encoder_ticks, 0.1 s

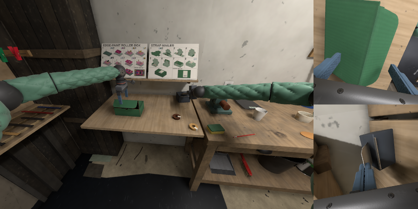R joints 106 58 -119 101 -154 39 -4, 968 -418 137, 90 -3 -44, -44 2 -90, 0. L joints 99 32 -97 83 98 -89 -54, 897 137 152, -2 1 -100, -97 24 2, 107. Torso joints 638. Base. Head -8 31. Camera 154 -15 539, 84 -12 -52, -14 -99 0
3256,2710,689,3192,291,2496,1999,0,3172,2415,945,2997,3158,1031,1439,107,638,0,0,2048,1956,2400

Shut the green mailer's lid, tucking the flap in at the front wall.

3254,2710,689,3190,290,2495,2000,2,3172,2455,941,3073,3092,1119,1477,110,639,0,0,2048,1958,2400
